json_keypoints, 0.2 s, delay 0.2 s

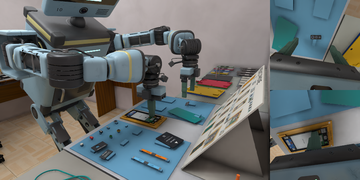R 514 21 777, 1 1 -100, 100 -1 1, 0. L 596 230 823, 0 0 -100, 0 100 0, 100. Base. Camera 855 -557 1098, -56 77 -31, 82 58 -5
{"right": {"points": [512.7, 19.6, 896.7, 504.2, 21.2, 776.6, 524.2, 21.1, 776.9]}, "left": {"points": [596.2, 230.3, 942.5, 596.2, 289.9, 822.5, 596.0, 170.4, 822.6]}, "base": [0.0, 0.0, 0.000]}

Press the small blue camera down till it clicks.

{"right": {"points": [514.8, 21.1, 892.7, 504.4, 21.3, 772.8, 524.4, 21.2, 772.7]}, "left": {"points": [598.1, 230.5, 941.3, 598.0, 290.1, 821.2, 597.8, 170.6, 821.4]}}
